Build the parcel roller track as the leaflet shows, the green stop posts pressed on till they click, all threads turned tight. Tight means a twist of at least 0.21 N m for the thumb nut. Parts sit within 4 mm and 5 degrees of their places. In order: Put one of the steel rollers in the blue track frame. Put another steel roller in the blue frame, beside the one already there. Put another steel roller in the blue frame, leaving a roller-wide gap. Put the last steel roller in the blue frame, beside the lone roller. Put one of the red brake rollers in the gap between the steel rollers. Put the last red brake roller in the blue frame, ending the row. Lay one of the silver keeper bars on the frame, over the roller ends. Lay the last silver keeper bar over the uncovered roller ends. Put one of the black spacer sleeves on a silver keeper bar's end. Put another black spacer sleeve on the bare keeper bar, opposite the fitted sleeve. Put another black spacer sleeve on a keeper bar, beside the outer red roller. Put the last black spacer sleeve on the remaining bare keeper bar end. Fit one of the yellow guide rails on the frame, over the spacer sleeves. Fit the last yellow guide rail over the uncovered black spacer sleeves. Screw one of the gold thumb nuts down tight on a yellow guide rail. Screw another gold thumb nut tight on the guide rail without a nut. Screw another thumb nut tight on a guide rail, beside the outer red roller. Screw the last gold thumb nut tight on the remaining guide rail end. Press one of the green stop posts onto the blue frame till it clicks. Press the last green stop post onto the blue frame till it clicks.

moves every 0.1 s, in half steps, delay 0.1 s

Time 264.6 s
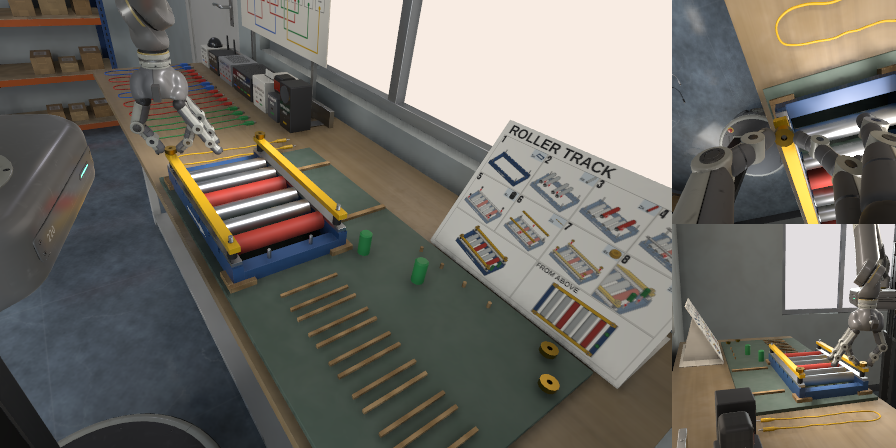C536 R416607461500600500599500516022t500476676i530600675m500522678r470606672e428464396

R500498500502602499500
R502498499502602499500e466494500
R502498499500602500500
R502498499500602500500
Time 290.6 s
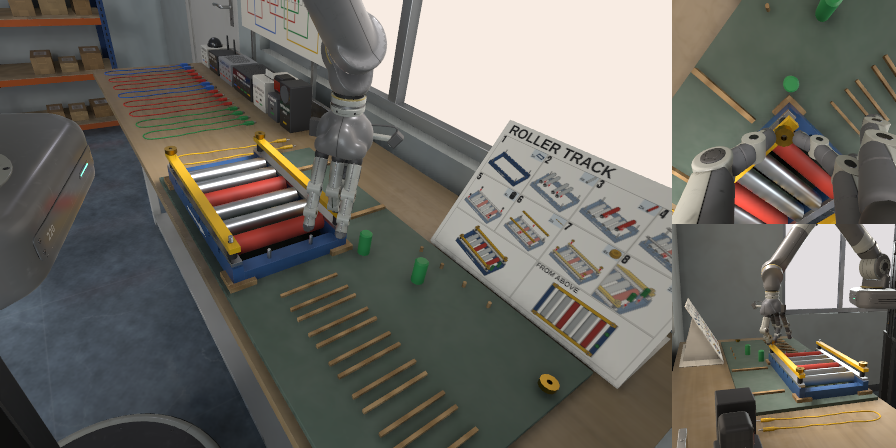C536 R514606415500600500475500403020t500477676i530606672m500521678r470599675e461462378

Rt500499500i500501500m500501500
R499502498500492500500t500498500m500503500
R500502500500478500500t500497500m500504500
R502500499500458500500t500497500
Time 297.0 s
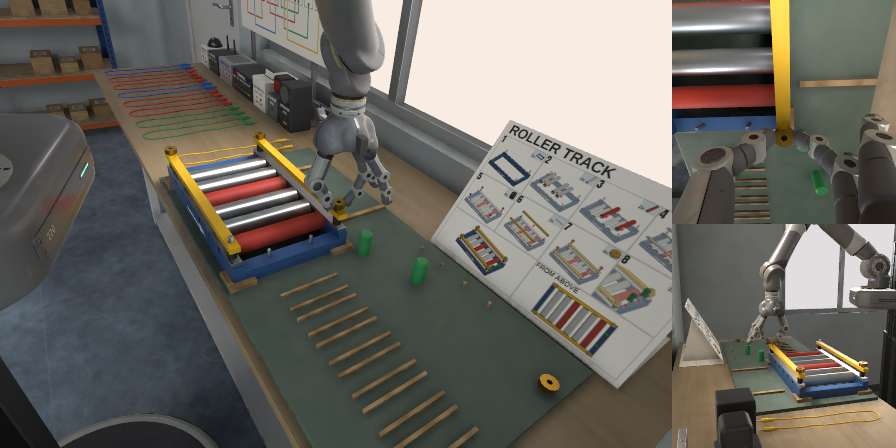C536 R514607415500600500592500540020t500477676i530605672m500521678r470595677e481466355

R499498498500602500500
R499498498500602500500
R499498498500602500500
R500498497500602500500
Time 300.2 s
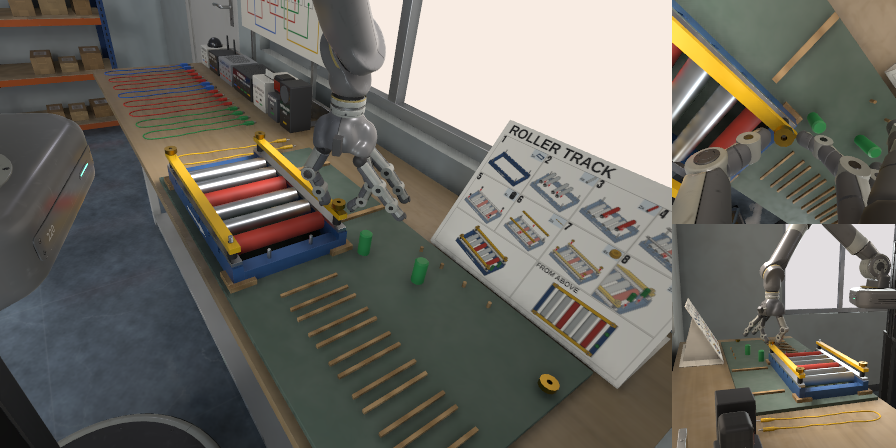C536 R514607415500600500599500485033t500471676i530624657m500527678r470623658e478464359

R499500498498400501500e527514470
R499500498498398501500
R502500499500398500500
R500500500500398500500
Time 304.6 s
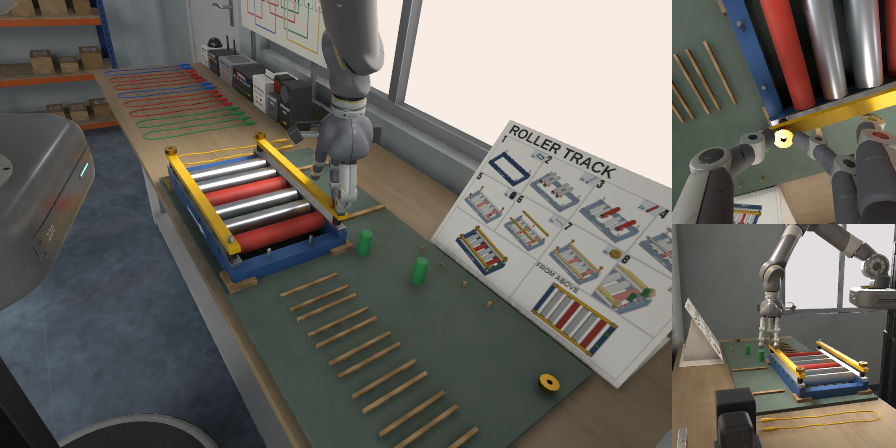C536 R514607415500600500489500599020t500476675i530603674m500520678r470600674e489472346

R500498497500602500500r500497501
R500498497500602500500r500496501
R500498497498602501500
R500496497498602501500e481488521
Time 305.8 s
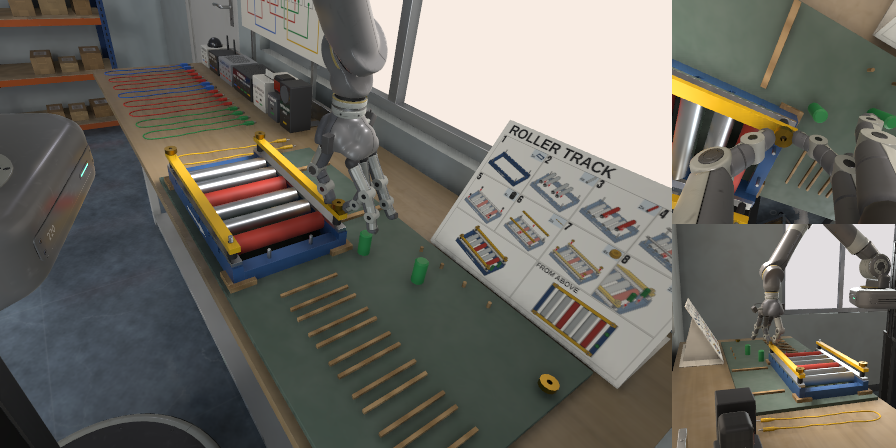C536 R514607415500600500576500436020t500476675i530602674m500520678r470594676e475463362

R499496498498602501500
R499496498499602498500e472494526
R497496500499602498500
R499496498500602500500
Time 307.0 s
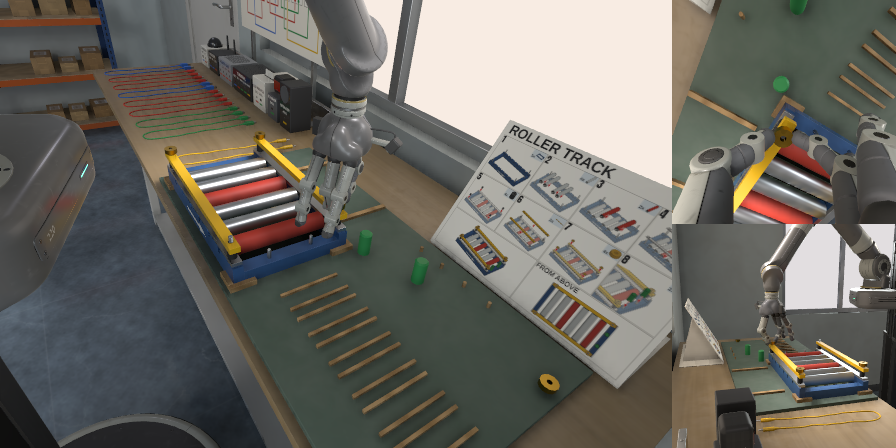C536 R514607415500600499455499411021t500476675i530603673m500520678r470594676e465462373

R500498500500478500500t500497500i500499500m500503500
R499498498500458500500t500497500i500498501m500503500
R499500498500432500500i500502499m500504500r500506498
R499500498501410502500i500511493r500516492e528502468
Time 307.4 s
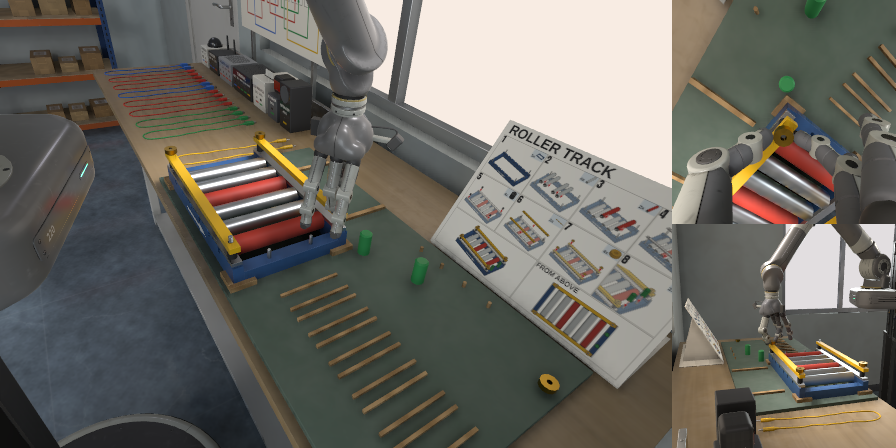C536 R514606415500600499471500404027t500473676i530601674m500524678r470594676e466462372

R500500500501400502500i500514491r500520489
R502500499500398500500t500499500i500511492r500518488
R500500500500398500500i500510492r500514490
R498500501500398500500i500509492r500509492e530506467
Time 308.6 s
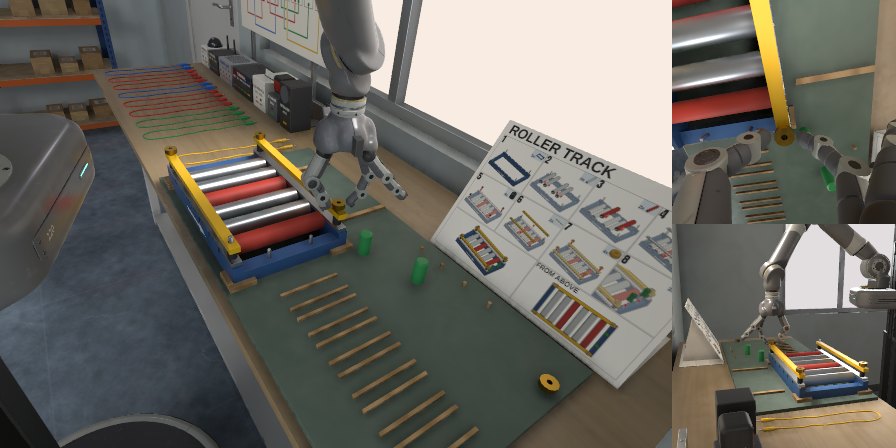C536 R514607415500600500589500545032t500471676i530625657m500527678r470622660e482467354

R502500499500398500500
R500500500500400500500
R500500500500400500500
R500500500500398500500r500503497
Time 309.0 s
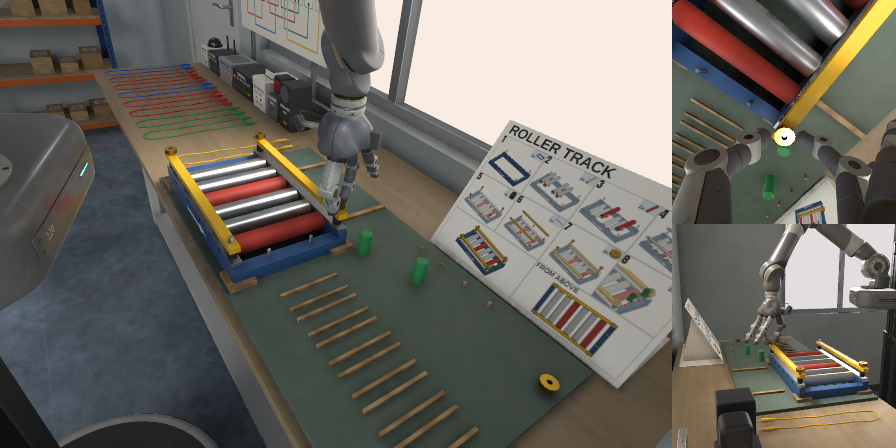C536 R514606415500600500531500595032t500471676i530625657m500527678r470621660e487470348

R500500500500398500500e520520478
R500500500500398500500
R500500500500400500500r500503497
R500500500500402500500
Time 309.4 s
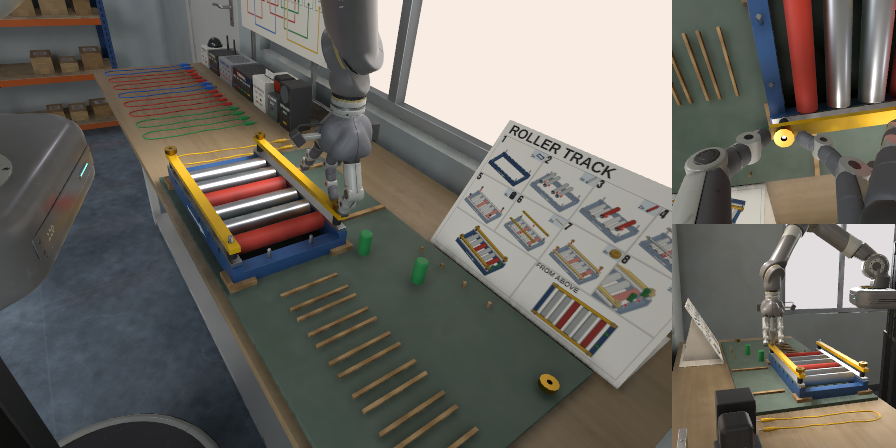C536 R514607415500600500454500589032t500471676i530625657m500527678r470620661e491473343

R500502500500404500500r500503497
R500500500500404500500r500503497e514516486
R500500500499404498500r500503497
R500500500499404498500r500503497
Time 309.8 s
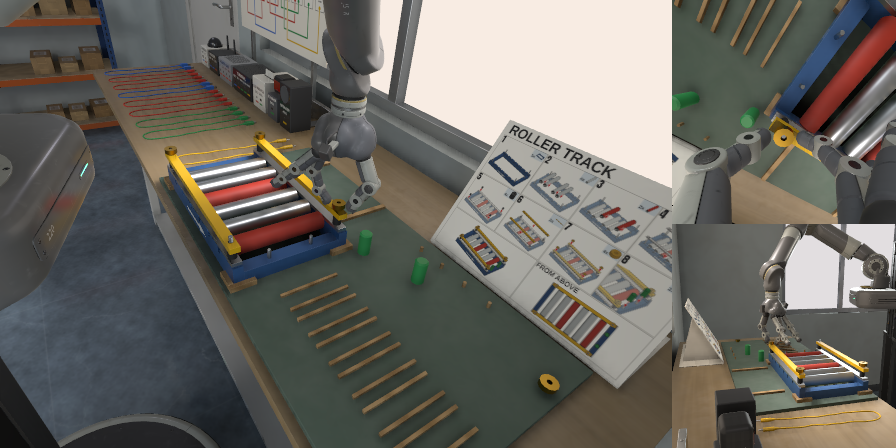C536 R514607415500600500405500533032t500471676i530625657m500527678r470618663e494476340

R498500501500402500500e511516485
R500500500500404500500
R502500499500404500500e516522481
R500500500500406500500r500506495e528544465
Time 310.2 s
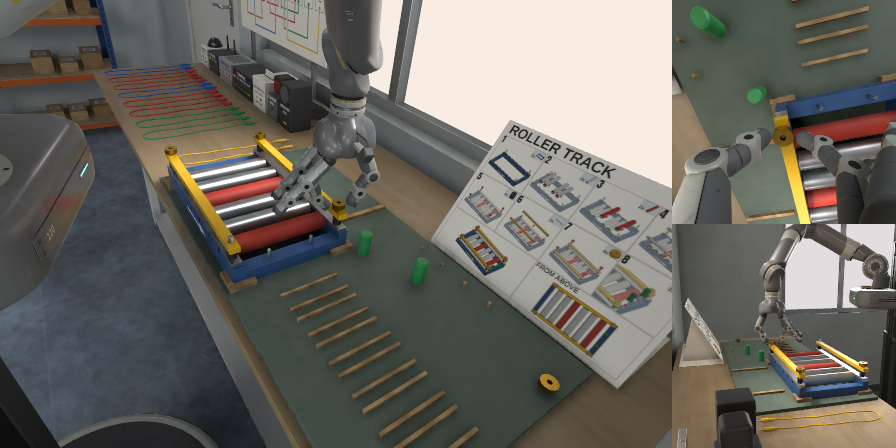C536 R514607415500600500409500459032t500471676i530625657m500527678r470616665e496479337

R500500500500426500500e527544467
R502500499500464500500
Rr500505496
Rr500505496
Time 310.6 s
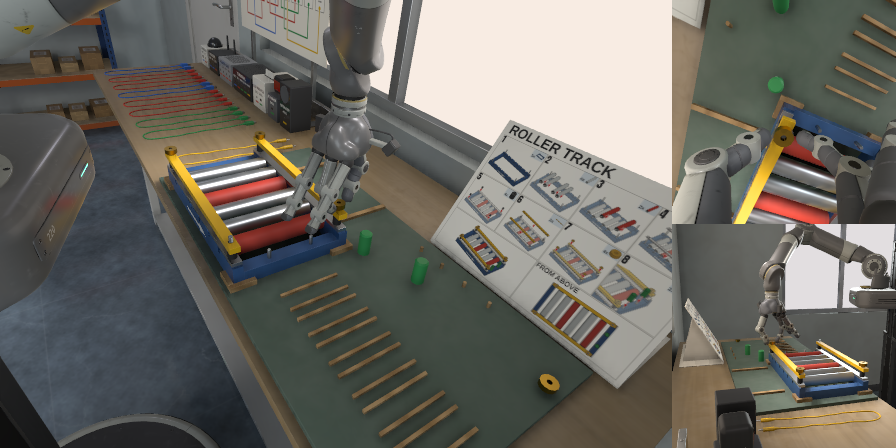C536 R514607415500600500442500419032t500471676i530625657m500527678r470618663e501486331

Rr500505496
Rt500504500m500495500r500504496
R500500500500502500500
Rt500504500m500495500r500502498
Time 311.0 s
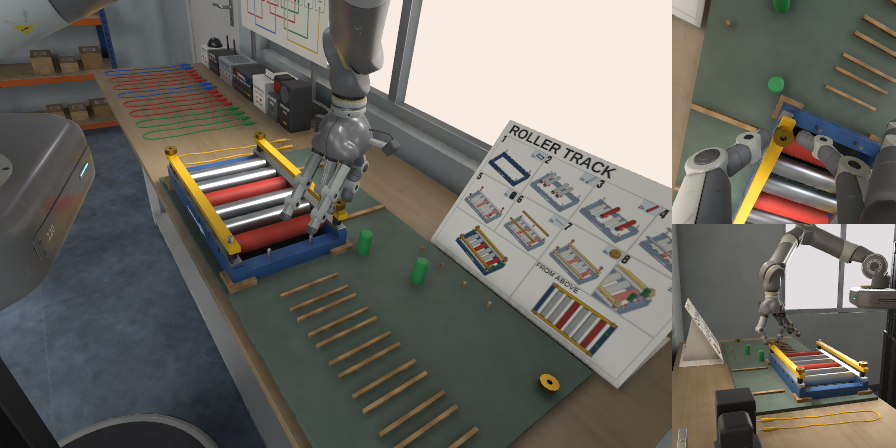C536 R514607415500600500442500419031t500472676i530625657m500526678r470623659e501486331

R500500500500504500500t500504500m500495500
R500500500500512500500t500499500m500498499
R500500500500528500500t500504499i500499501m500491497r500502498
R499500498500552500500t500510496i500495504m500483493r500498502e491484511
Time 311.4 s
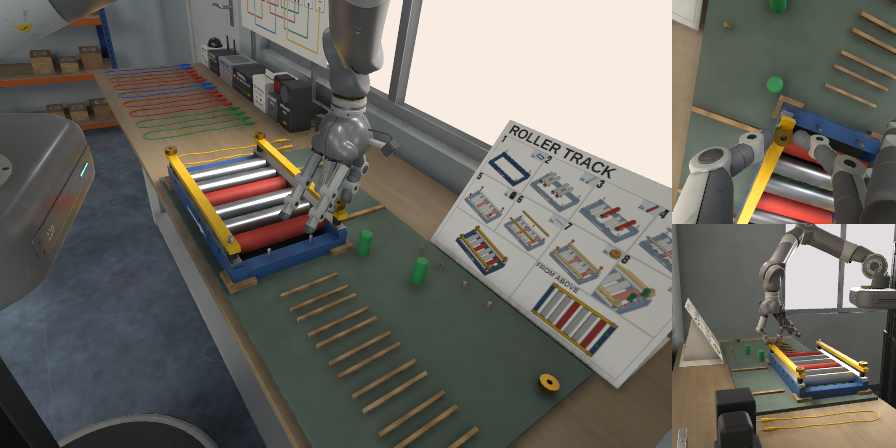C536 R514607415500600500439500421024t500475676i530625657m500522679r470621660e501486332

R499500498500580500500t500514495i500491507m500478491r500494505e470452539
R500500500500596500500t500514495i500492506r500492506e459440551
R500498500500598500500i500492506r500492506
R500498500500598500500i500492505r500493505
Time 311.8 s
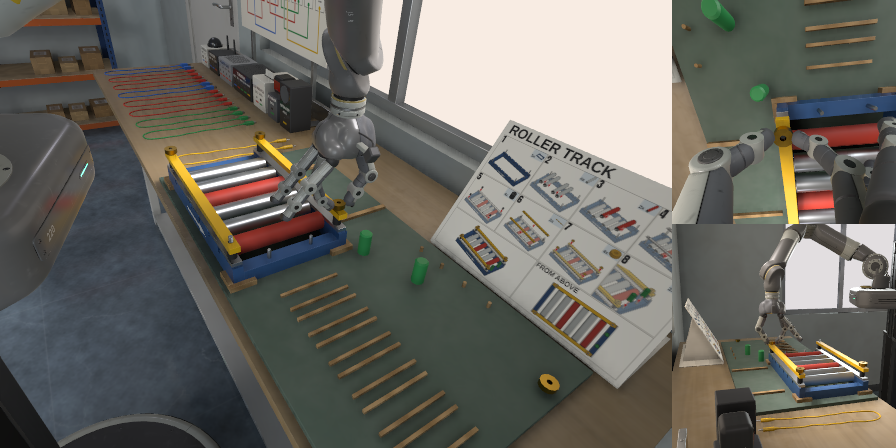C536 R514607415500600500406500467021t500476675i530617663m500520677r470616665e495478338

R502498499500598500500i500492505r500493505
R500498500500598500500i500492505r500494504
R502498499500598500500i500492505r500497502
R502498499500600500500i500492505
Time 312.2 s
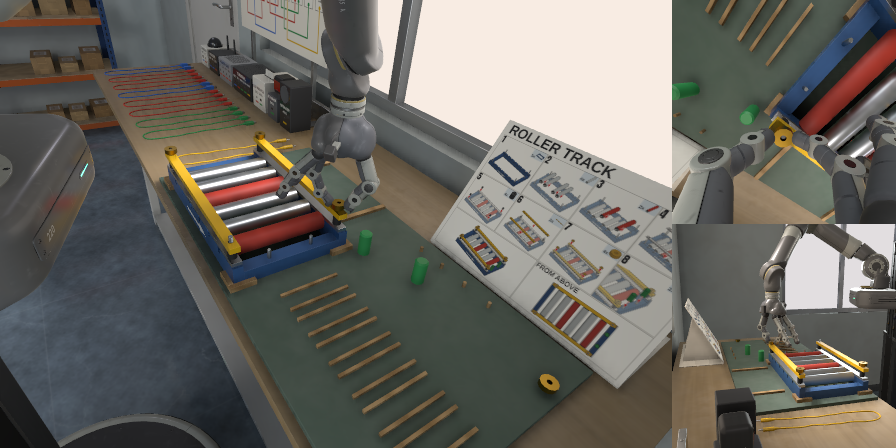C536 R514607415500600500409500541021t500476675i530607670m500520677r470607671e492474343

R502498499500602500500i500491504r500499500
R500498497500602500500e486486514
R500498497500602500500i500495502r500498501
R500498497500602500500r500495502
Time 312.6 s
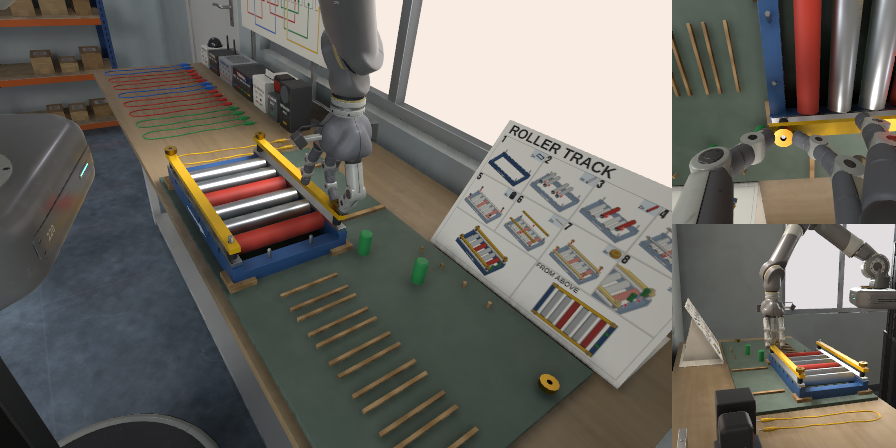C536 R514607415500600500464500593021t500476675i530597675m500520678r470605672e488471347

R500498497500602500500
R500498497500602500500r500495502
R500498497500602500500r500495502
R500498497500602500500r500495502
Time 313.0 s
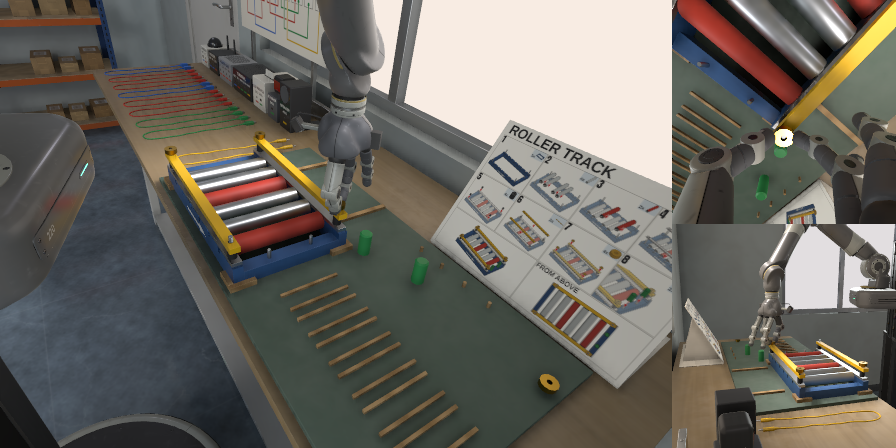C536 R514607415500600500532500595021t500476675i530595676m500521678r470600674e484467353

R500498497500602500500
R500498497500602500500e480490520
R499498498500602500500
R497498497500602500500
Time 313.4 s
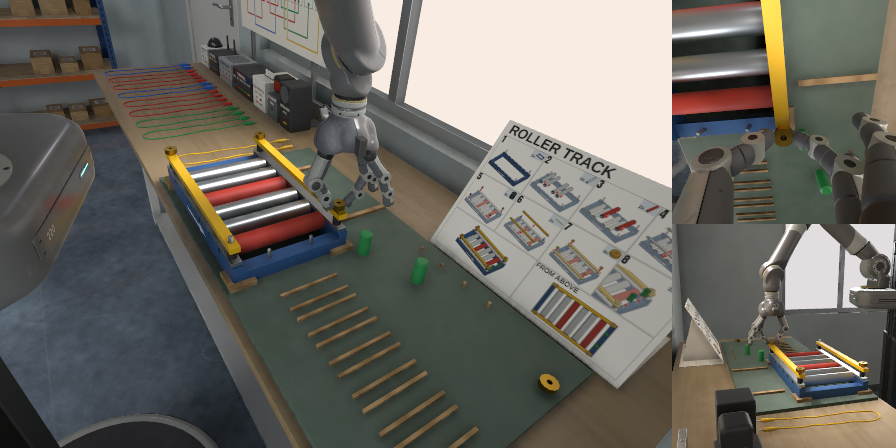C536 R514607415500600500594500534021t500476675i530595676m500520678r470595676e479465358

R497498497500602500500
R499498498500602500500
R499498498500602500500
R499498498500602500500
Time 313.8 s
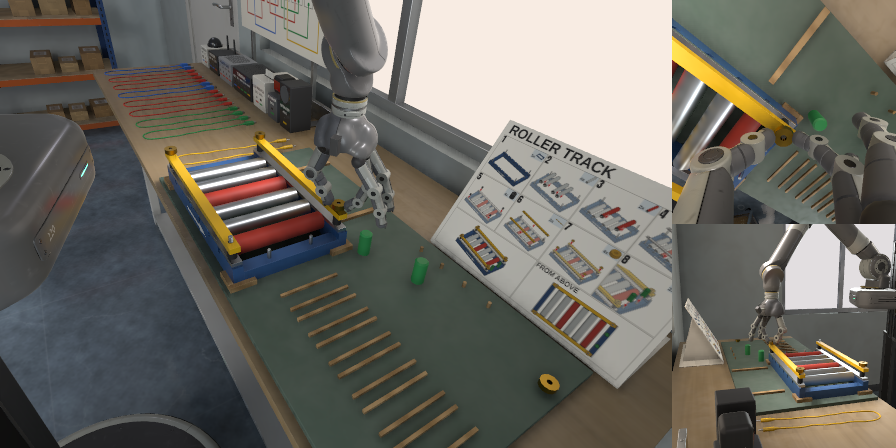C536 R514607415500600500590500457021t500476675i530595676m500520678r470595676e474463364

R499498498499602498500e477494525
R499496498499602498500
R499498498500602500500
R499498498500602500500
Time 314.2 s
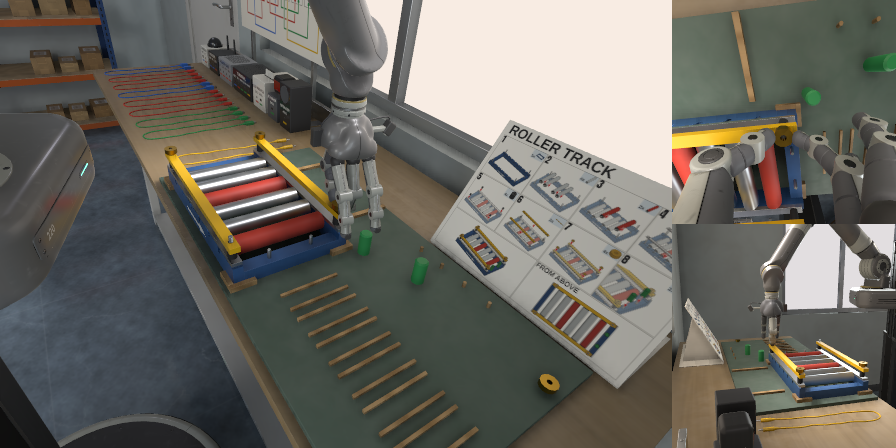C536 R514607415500600500542500409021t500476675i530595676m500520678r470595676e468462370

R499496498500602500500
R499496498500588500500
R500498500499548498500
R500498500499514498500
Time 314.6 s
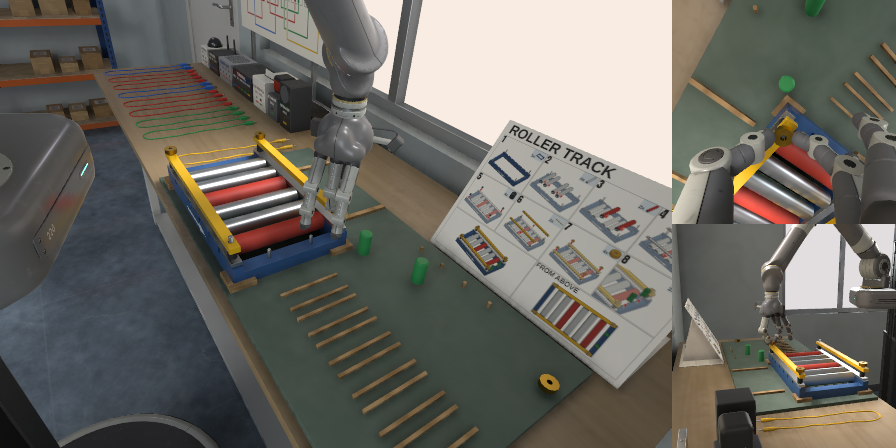C536 R514607415500600501459500409021t500476675i530595676m500520678r470595676e462462377

hold
hold
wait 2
R499496498
hold
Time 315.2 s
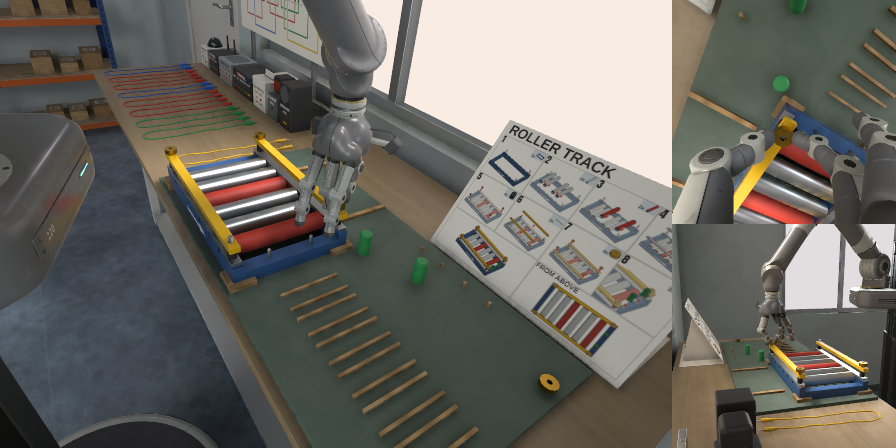C536 R514607415500600500453500412021t500476675i530595676m500520678r470595676e461463378

hold
R500496500500498500500t500509497m500486495
Rt500502499m500497499
R499496498500496500500t500499500m500501500
R499496498500492500500t500497500m500502500
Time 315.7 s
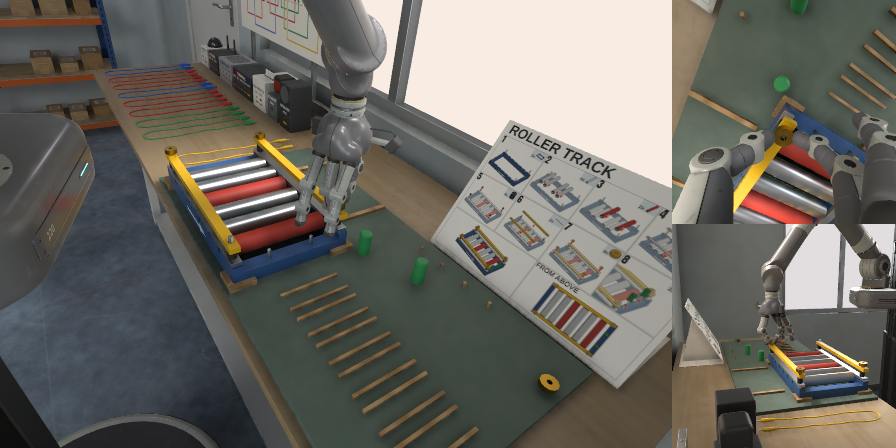C536 R514607415500600500455500411022t500476675i530595676m500521678r470595676e461462378

R500498500500478500500t500496500m500503500
R500500500500460500500
R500500500498432501500t500499500i500510495m500503500r500510495
R499500498498408501500t500499500i500519489m500503500r500516491e530500467
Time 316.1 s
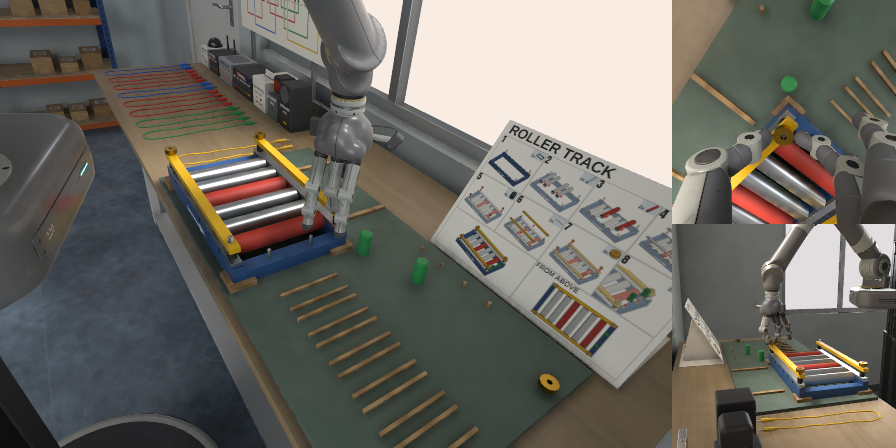C536 R514606415500600500478500403029t500472675i530595676m500524678r470595676e462462376

R500500500501398502500i500520488r500517490
R500500500501396502500i500518488r500515490
R500500500500396500500i500512491r500511492
R498500501500396500500i500508494r500509494
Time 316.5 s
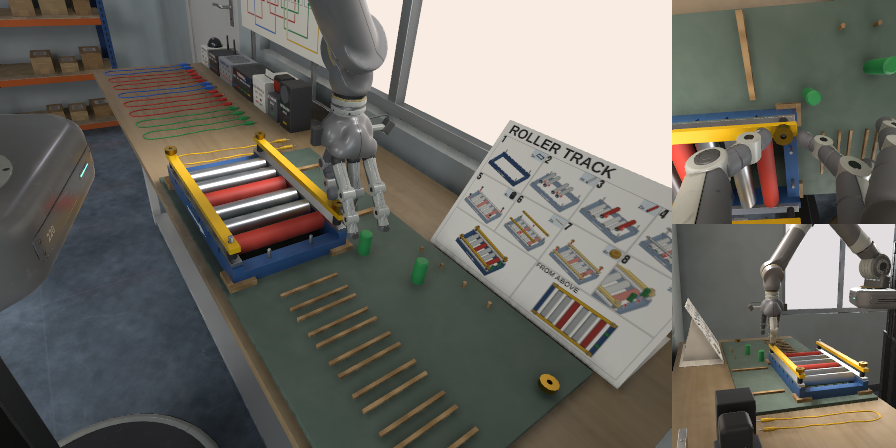C536 R514606415500600500553500415032t500472675i530618662m500527678r470615664e469462369

R499500498501396502500r500506495
R500500497501396502500t500499501i500502498r500505496
R502500499500396500500
R500500500500396500500i500501499r500505496
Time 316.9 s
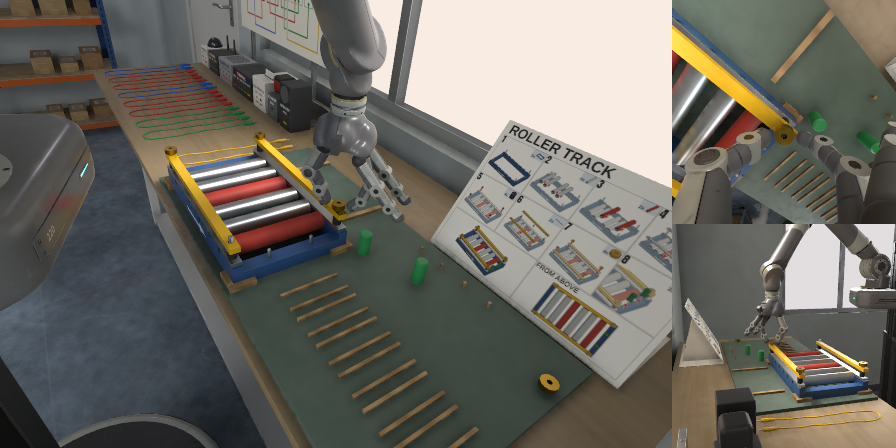C536 R514606415500600500596500471032t500471675i530624657m500527678r470621660e474463363

R498500501500398500500i500504496
R499500498500398500500r500502498e528512468
R499500498500396500500
R502500499500396500500i500502498
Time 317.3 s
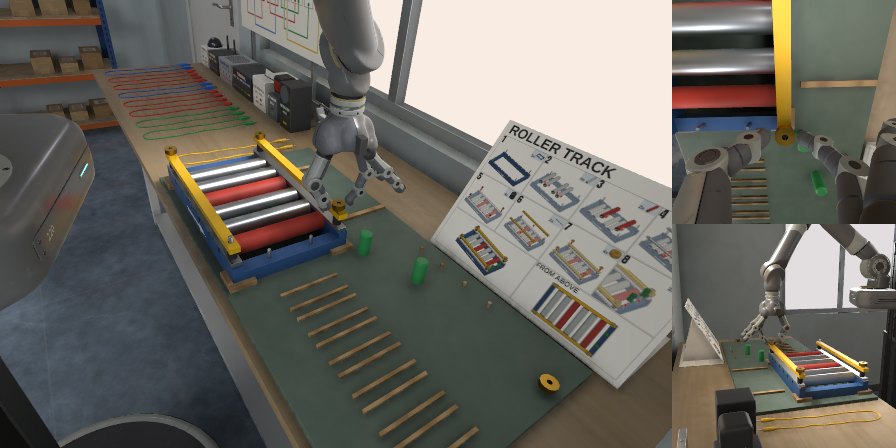C536 R514606415500600500582500558033t500470676i530622659m500527678r470625657e480465357

R500500500498396501500
R500500500498398501500i500503497
R500500500500398500500
R500500500500396500500
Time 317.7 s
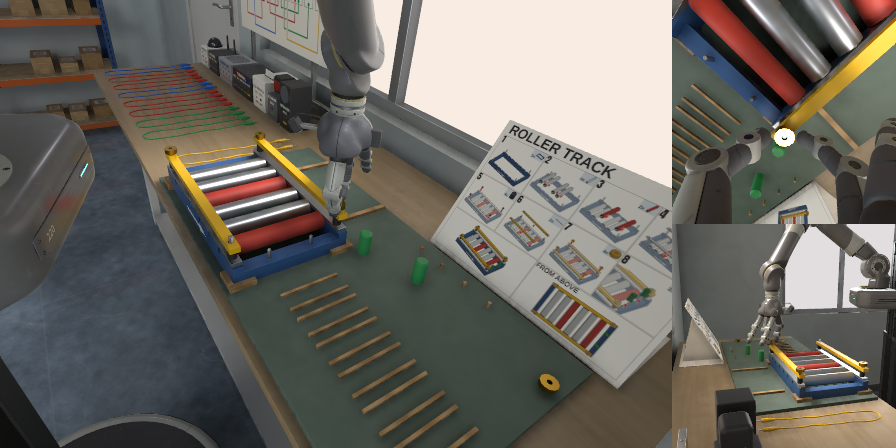C536 R514606415500600500515500599033t500470676i530621660m500527678r470625657e485468351

R500500500500396500500i500503497
R500500500500396500500e522518473
R500500500500400500500
R502500499500402500500i500503497
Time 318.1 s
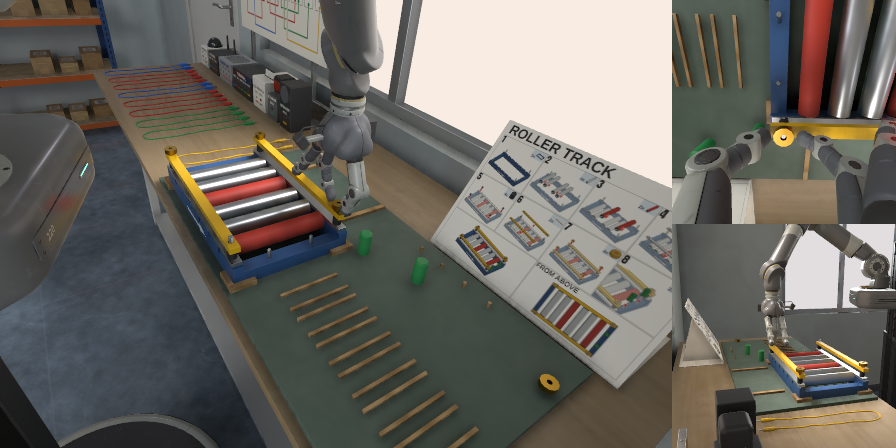C536 R514606415500600500439500579033t500470676i530620661m500527678r470625657e489471346

R500500500500400500500
R500500500500400500500i500503497
R500500500500402500500i500503497
R500500500500402500500i500503497
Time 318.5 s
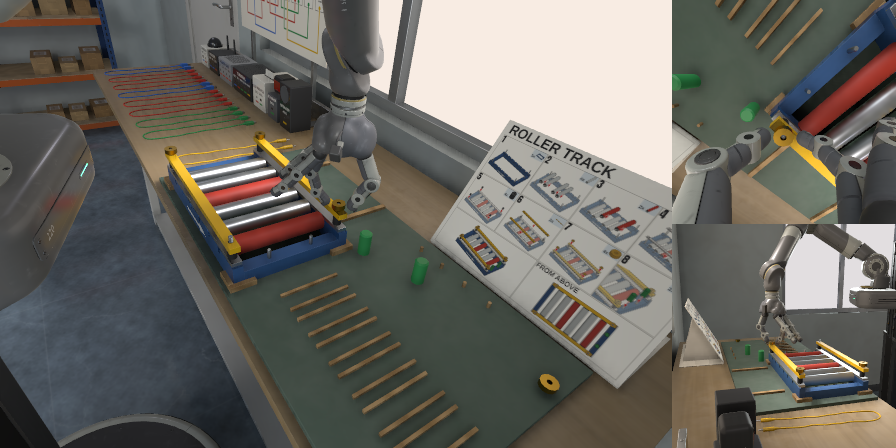C536 R514606415500600500401500514033t500470676i530618662m500527678r470625657e492474342

R500500500500402500500i500503497e517522480
R500500500500402500500i500503497e533544462
R500500500500428500500e531544463
R502500499500470500500i500505496
